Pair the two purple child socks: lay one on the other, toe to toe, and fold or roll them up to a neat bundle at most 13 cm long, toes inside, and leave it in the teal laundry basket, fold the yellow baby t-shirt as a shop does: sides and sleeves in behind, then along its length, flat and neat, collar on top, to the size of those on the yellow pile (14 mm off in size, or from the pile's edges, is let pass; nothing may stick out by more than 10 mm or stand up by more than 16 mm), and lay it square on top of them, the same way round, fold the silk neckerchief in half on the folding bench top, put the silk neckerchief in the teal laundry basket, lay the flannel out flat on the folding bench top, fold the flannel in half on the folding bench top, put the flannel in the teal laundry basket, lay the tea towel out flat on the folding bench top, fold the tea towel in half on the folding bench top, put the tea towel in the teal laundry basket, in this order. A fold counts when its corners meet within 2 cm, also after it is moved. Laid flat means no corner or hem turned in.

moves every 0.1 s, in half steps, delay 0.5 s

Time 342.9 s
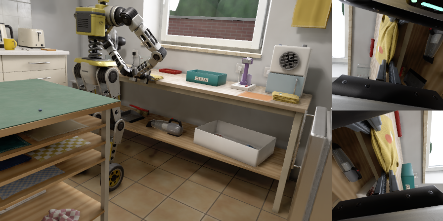C516 R483583762559529575518404522007e491526678 L459583777559529575482596477009e383521771

hold
R501498502 L500496503
R501492502 L500490503502500499500
R501486502502500499500 L501484502
R501480502 L501480502503500497500
R501476502503500497500 L501476502
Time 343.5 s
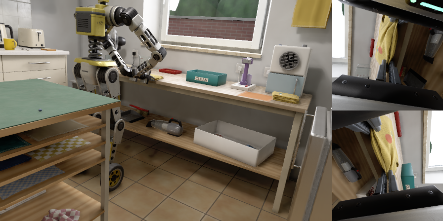C516 R483583763559529575518404522007e491526678 L460583777559529575482596477009e384521771

R501476502505500496500 L501476502503500497500
R501476502505500496500 L501476504504498499500
R504474505505500496500 L502476506506500498500
R505472506505500496500 L505474506505500496500
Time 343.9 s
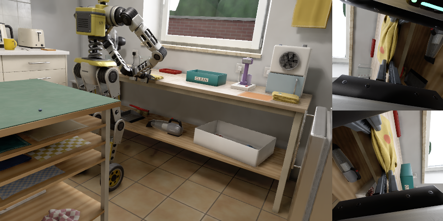C516 R483580763559528576518404522007e492525678 L460580778560528575483596478008e383520772

R505472509505500496500 L504472507505500496500
R505472509505500496500 L505470509505500496500
R505470509505500496500e509490508 L505470509505500496500e506484510
R505468509506502495500 L506468510506500495500
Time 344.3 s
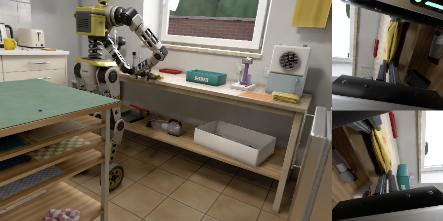C516 R483575763560524576515403519007e494524677 L460575778560525576485597481008e383518774

R506468510506502495500 L508468509506500495500
R506466510505500496500 L506466510505500496500
R508462509506500495500 L506462510505500496500
R508458509507500496500 L506458510506500495500
